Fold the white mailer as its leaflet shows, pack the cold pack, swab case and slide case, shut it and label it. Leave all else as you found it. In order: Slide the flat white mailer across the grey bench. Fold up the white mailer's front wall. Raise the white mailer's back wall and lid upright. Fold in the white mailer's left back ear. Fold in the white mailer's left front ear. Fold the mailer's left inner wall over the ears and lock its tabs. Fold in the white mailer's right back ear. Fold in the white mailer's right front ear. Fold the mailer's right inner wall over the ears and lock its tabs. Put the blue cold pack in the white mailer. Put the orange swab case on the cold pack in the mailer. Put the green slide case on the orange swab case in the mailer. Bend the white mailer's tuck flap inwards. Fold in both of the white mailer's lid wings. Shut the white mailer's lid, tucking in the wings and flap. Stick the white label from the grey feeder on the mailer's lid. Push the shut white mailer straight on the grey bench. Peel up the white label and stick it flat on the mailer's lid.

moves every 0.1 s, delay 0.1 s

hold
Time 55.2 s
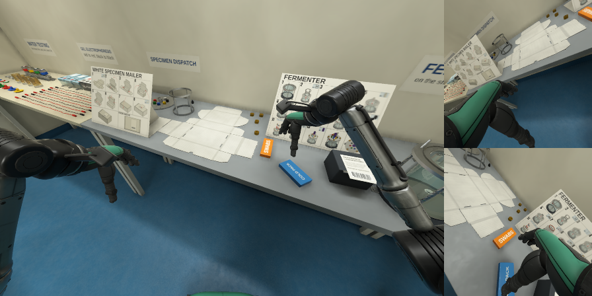C542 R557582347500600501500499600096t515488623i521606624m504606625r487607622l472604602e598581264 L435586308500600499499499400096t515512623i521394624m504394625r487393622l472396602e406597233 E501533

E499507
E498520
E497530
E497527
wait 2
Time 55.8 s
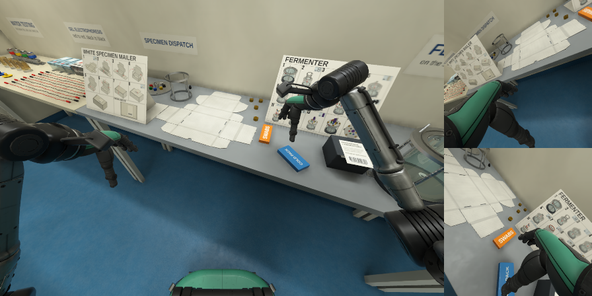C547 R556579348500600501499499600096t515488623i521606624m504606625r487607622l472604602e598579266 L435584308500600499500499400096t515512623i521394624m504394625r487393622l472396602e406595233 E500539

hold
hold
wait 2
R500499500 L500499500
R500495500e497498500 L500495500e496494499
R500488499e493493498 L500488499e492484496
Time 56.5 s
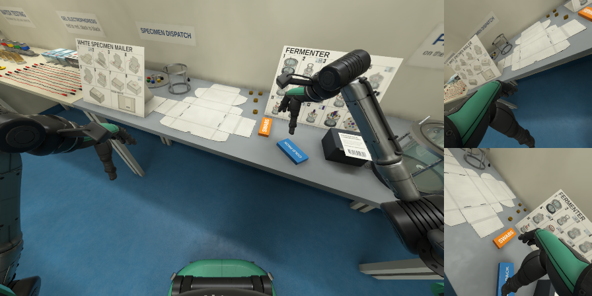C549 R556579348500600501499499600096t515488623i521606624m504606625r487607622l472604602e598578267 L434583308500600499501499400096t515512623i521394624m504394625r487393622l472396602e406594233 E500540

R500484499e492489497 L500484499e491477494
R500488499e492491497 L500488499e491480493
R500497500e493499498 L500497500e492488495
R500502501
hold
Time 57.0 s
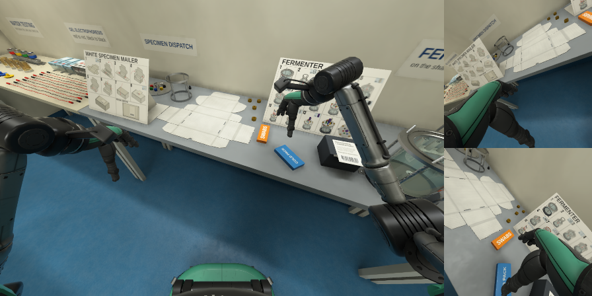C547 R556580351500600501499499600096t515488623i521606624m504606625r487607622l472604602e594581269 L434585311500600499501499400096t515512623i521394624m504394625r487393622l472396602e402592234 E500540

hold
hold
B500501499
B501506496
B502515489
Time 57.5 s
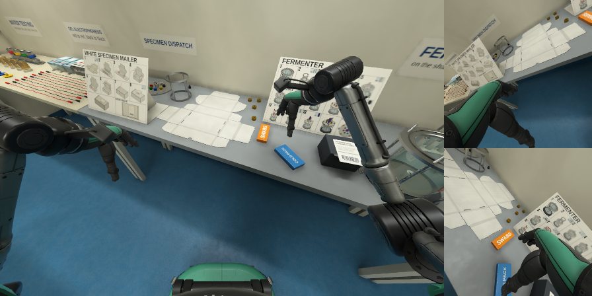C547 R555580351500600501499499600096t515488623i521606624m504606625r487607622l472604602e593581269 L434584311500600499501499400096t515512623i521394624m504394625r487393622l472396602e401592234 E500540

B504526481
B506536475
R496499500 B508545469
B509551464
B510556460
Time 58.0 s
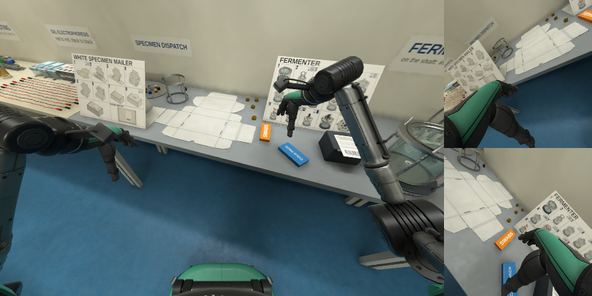C547 R556580351500600501499499600096t515488623i521606624m504606625r487607622l472604602e595582270 L434584311500600499501499400096t515512623i521394624m504394625r487393622l472396602e404592232 E500540

B510559457
B511561456
B511562456
B511560457
B510556460
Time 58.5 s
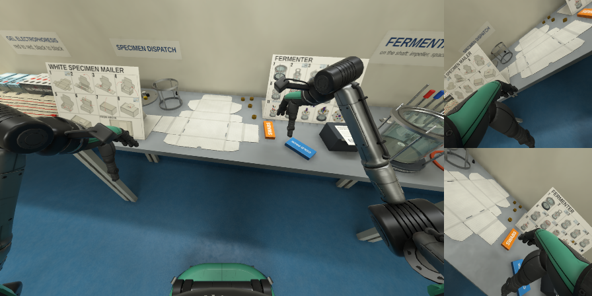C547 R556580351500600501499499600096t515488623i521606624m504606625r487607622l472604602e596582270 L434584311500600499501499400096t515512623i521394624m504394625r487393622l472396602e405592232 E500540

B509550464
B507544469
B506535474
B504526481
B502516489
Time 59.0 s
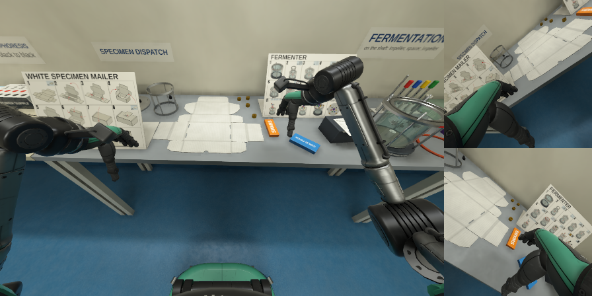C547 R556580351500600501499499600096t515488623i521606624m504606625r487607622l472604602e594581269 L434584311500600499501499400096t515512623i521394624m504394625r487393622l472396602e402592234 E500540

hold
hold
hold
hold
hold
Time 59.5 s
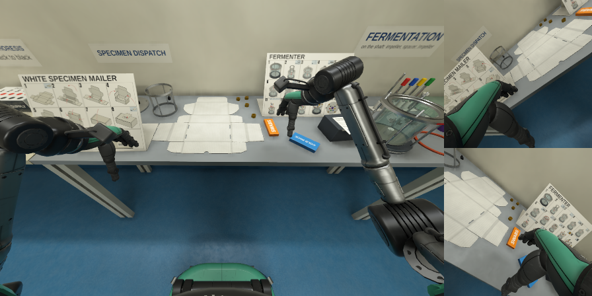C547 R555580351500600501499499600096t515488623i521606624m504606625r487607622l472604602e593581269 L434584311500600499501499400096t515512623i521394624m504394625r487393622l472396602e401592234 E500540

hold
hold
hold
hold
hold
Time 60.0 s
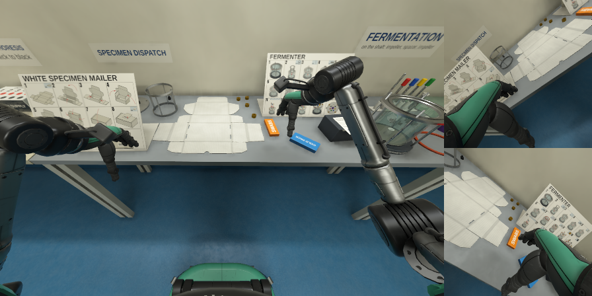C547 R556580351500600501499499600096t515488623i521606624m504606625r487607622l472604602e594581269 L434584311500600499501499400096t515512623i521394624m504394625r487393622l472396602e401592234 E500540

R497502506502500500500t500503501i500497501m500497500r500497500l500498501 L503501510503500501500t500497501i500503501m500503500r500503500l500502501
R495504513504499500500t500508501i500492501m500491500r500491500l500494503 L506502522506500502500t500492501i500508501m500509500r500509500l500506503
R493506520506499500500t500512501i500489501m500488500r500488500l500492504 L510504534509499503500t500488501i500511501m500512500r500512500l500508504
R490508525508498501500t500512500i500488500m500488500r500488500 L513505542512499504500t500488500i500512500m500512500r500512500
R488510529510498501500t500511500i500489500m500488500r500488500l501495502 L514505547514499504500t500489500i500511500m500512500r500512500l501505502
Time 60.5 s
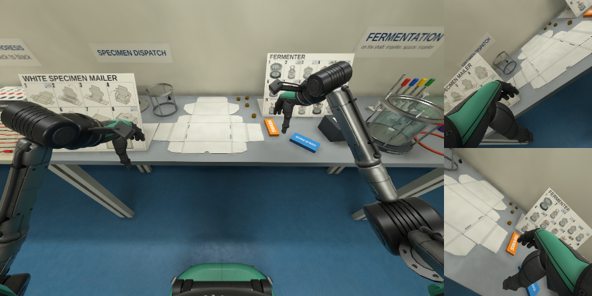C547 R553582358500600508498492600082t515498625i521595626m504596625r488596622l472597606e592582270 L437586322496600509501509400082t515502625i521405626m504404625r488404622l472403606e402591237 E500540

R487511532511498501500t500512500i500489500m500488500r500488500l501492503 L515505549515499504500t500488500i500511500m500512500r500512500l501507503
R486512534512498501500t500513500i500489500m500488500r500488500l500488503 L515506549515499504500t500487500i500511500m500512500r500512500l500512503
R487512534512498501500t500512500i500489500m500488500r500488500l500485502 L515506549515499504500t500488500i500511500m500512500r500512500l500515502
R487512533512498501500t500510500i500488500m500488500r500488500l500487500 L514507550514499504500t500490500i500512500m500512500r500512500l500512500
R487511534512498501500t500508500i500495500m500495500r500495500l500490499 L512507550513499504500t500492500i500505500m500505500r500505500l500509499
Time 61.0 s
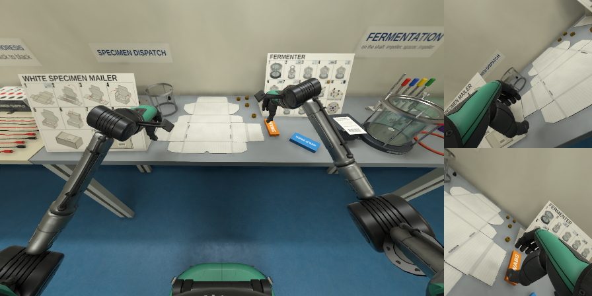C547 R546588376497596527494473596045t515517624i521577626m504576625r488576622l472580610e586584272 L445589350488593534501534406045t515483624i521423626m504424625r488423622l472420610e408593248 E500540

R486511534512498501500t500502500i500495500m500496500r500496500l500497500 L509508551511500503500t500498500i500505500m500504500r500504500l500503500
R486511534512498501500t500503500l500497500 L506509552509500502500t500497500l500504500
R487512534512498500500t500503499i500496499 L501510552506500501500t500497499i500504499
R487513534512498500500t501513497i500492498m500495499 L498510552t501487497i500508498m500505499
R487513533512498501500t500501500i500501500m500499500 L496510552502500500500t500499500i500499500m500501500
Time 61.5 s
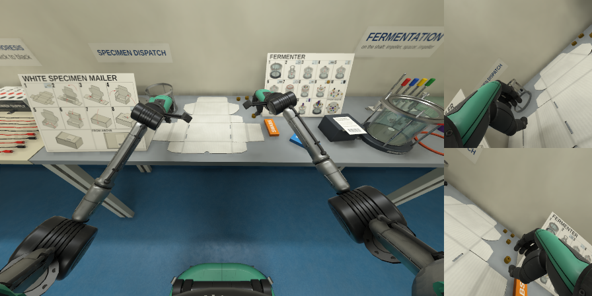C547 R538594396495589546491454588031t515524624i521569625m504570625r488571622l472573609e577584276 L447594378483587547499547412030t515476624i521431625m504430625r488429622l472427609e419592261 E500540

R488514530511498501500i500503501 L495511552i500497501
R492518522508499501500 L494513549
R495521513505499501500i500501500m500501500 L494515543i500499500m500499500
R497522506 L493520530
R499520501501500500500 L492524518
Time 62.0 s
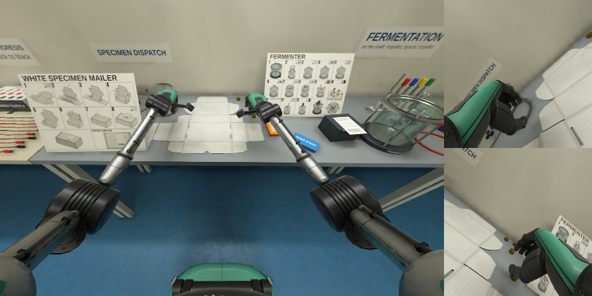C547 R533603408492581558489442581031t515524624i521570625m504570625r488570622l472572609e567582280 L444601404483586547499548412030t515476624i521430625m504430625r488429622l472428609e430581277 E500540

R500518499 L491524509
R500514499 L493520505
R500507499 L496512502
R500502500
hold
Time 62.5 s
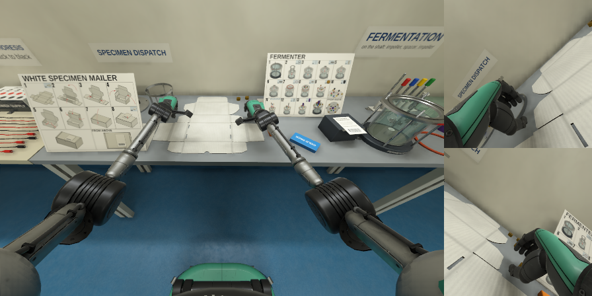C547 R533611408492581558489441580031t515524624i521570625m504570625r488570622l472572609e565583280 L440611408483586548499548413031t515476624i521430625m504430625r488429622l472428609e433579280 E500540

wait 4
R501499500
hold
hold
hold
R500500500 L499502499
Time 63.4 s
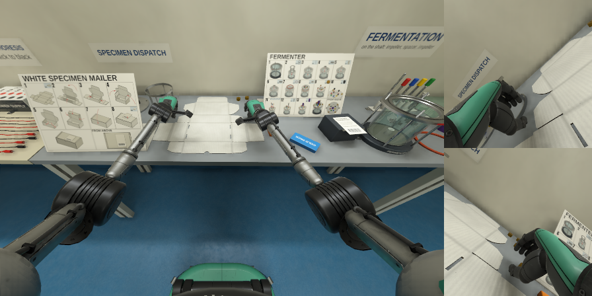C547 R533610409492581558489441580031t515524624i521570625m504570625r488570622l472572609e564582280 L440611408483586548499549413031t515476624i521430625m504430625r488429622l472428609e433579280 E500540

R500502501 L498505498
R499504501 L498508498
R499505501 L498510498
R499505501 L498510498
R500504501 L498509498
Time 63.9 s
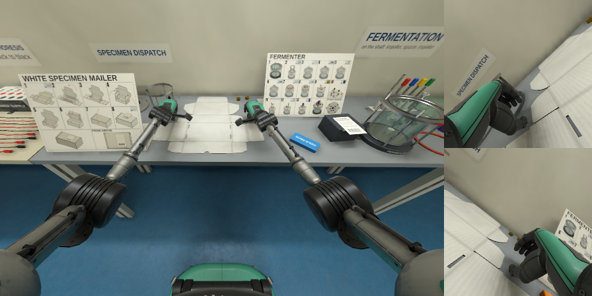C547 R533612409492581558489441580031t515524624i521570625m504570625r488570622l472572609e563582281 L439615407483586548499548413031t515476624i521430625m504430625r488429622l472428609e433580280 E500540

R499504498 L499506496
R498502494 L499504491
R498502489500499500500 L499503486
R499502484t500498500 L499501482t500505501
R499502482499498500500t500497501 L499501480t500506501
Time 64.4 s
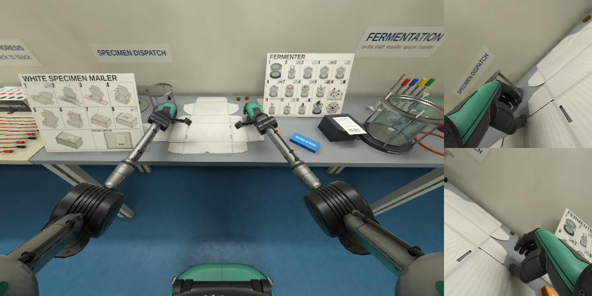C547 R532614407492581558489441580029t515526624i521570625m504570625r488570622l472572609e564584279 L439617404483586548499549413027t515472624i521430625m504430625r488429622l472428609e431583276 E500540

R499502481499497500500t500496501 L499501480t500507501
R499502481499497499500t500495501 L499501480t500507501
R499502481498497499500t500494501 L499501480t500507501
R500502481498497500500t500493501 L500501480t500507501
R500502480499497500500t500492501 L500501481t500507501
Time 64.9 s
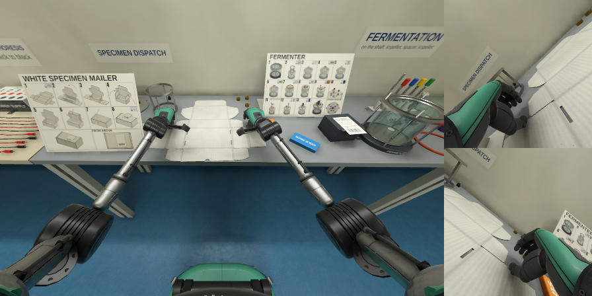C547 R532614397490582557485443580028t515527624i521570625m504570625r488570622l472572609e571590271 L439617393483586548499549413029t515474624i521430625m504430625r488429622l472428609e426590267 E500540

R499502480499497500500 L500501481t500507501
R500502481498497500500t500492501 L502501481500501499500t500507501
R503502482498497500500t500491501 L506501482500504498500
R507502482499497500500 L510501484500507498500t500506501
R510502483499497500500t500491501 L513502486500508498500
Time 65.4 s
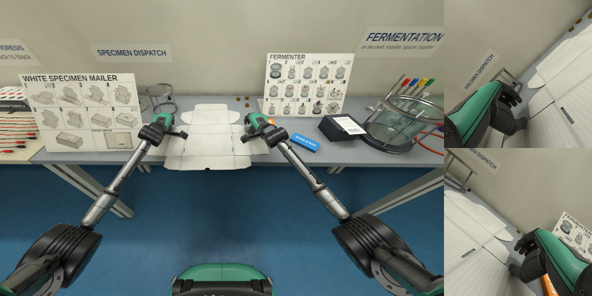C547 R532614386486583554480444580030t515525624i521570625m504570625r488570622l472572609e579593264 L441616382487586549497549413032t514477624i521430625m504430625r488429622l472428609e422595258 E500540

R513502486499497499500 L514502487500508497500
R515503487499498499500 L514502487500509496500
R516503487499498500500t498492501 L514502487500509496500t502505501
R516502487498498500500 L514502487500509497500t503504501
R516502487t497491501 L515502487500509497500
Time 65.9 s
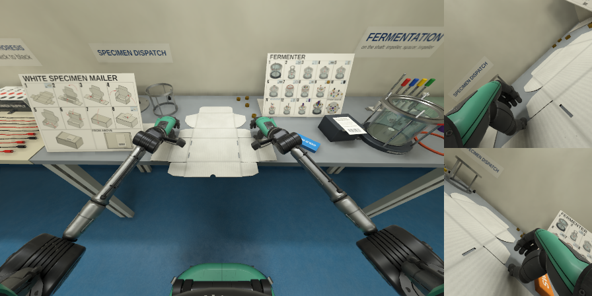C547 R539614378484583553476445580031t517524624i521570625m504570625r488570622l472572609e589593258 L449616375499586551486550415032t513477625i521430625m504430625r488429622l472428609e415594253 E500540

R516502487499498499500 L515502487500509497500
R516502487t497492501 L515502487500509497500t503504500
R516502488499498500500 L515502487500509496500t503504500
R516502488499498500500 L515502487501509496500
R514502489499498500500 L512502489501508497500t503503500
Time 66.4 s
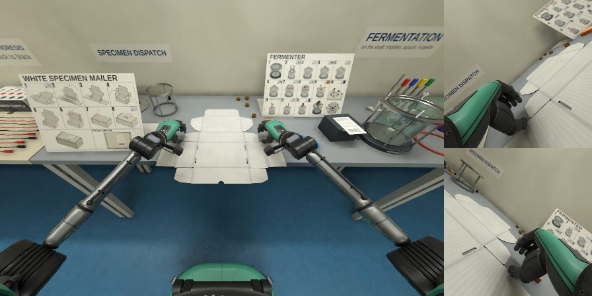C547 R546613371483584551474446580032t515523625i521570625m504570625r488570622l472572609e599589252 L456616369511586551476552418032t515477625i521430625m504430625r488429622l472428609e409592249 E500540

R511502491499498500500t498494500 L509502492500506498500
R507502495 L506502496
R504502498t499495500
Lt501503501
Rt499496501
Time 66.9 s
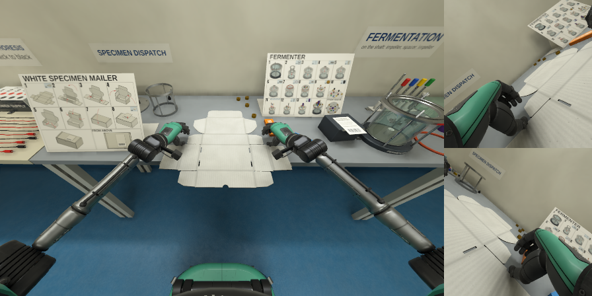C547 R551613367482585550471447580033t514522624i521570625m504570625r488570622l472572609e605586249 L460616366518585550471553420032t516477624i521430625m504430625r488429622l472428609e405590248 E500540

Lt500502501
R501502502t500496501 L501502501 B499500500
R501502505 L501502504 B497500500
R501502508 L501502507 B493500500
R501502511t499497500 L501501510 B490500500
R500502512t499498500 L501501512 B488500500
R501502513 L500501512 B487500500
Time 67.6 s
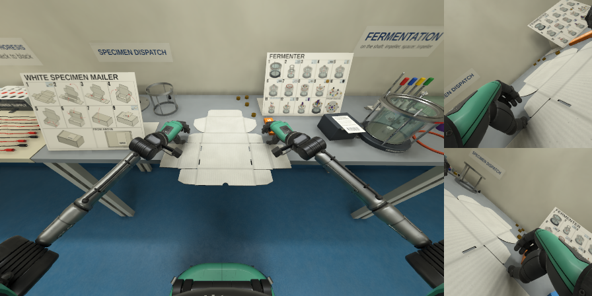C547 R551613370482585550471447580033t515522625i521570625m504570625r488570622l472572609e604585251 L460616368518585550471553420031t515476625i521430625m504430625r488429622l472428609e406590250 E500540

R501502513 L500501512 B487500499
R501502512 L501501511t500503500 B489500499
R501501509t499497500 L501501508 B492500500
R500501506 L500501506 B495500500
R500501504
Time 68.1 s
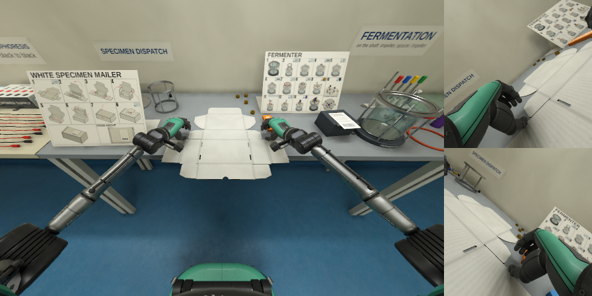C547 R551614376482585550471447580031t515524624i521570625m504570625r488570622l472572609e602584257 L460617374518585550471553420031t515476624i521430625m504430625r488429622l472428609e408588256 E500540

hold
hold
hold
R500490502t500494500i500504500m500504500r500504500l500504500 L500495501t501506500i500496500m500496500r500496500l500496500
R500481500t500487500i500509500m500510500r500510500l500510500 L501490502t501509500i500494500m500494500r500494500l500494500
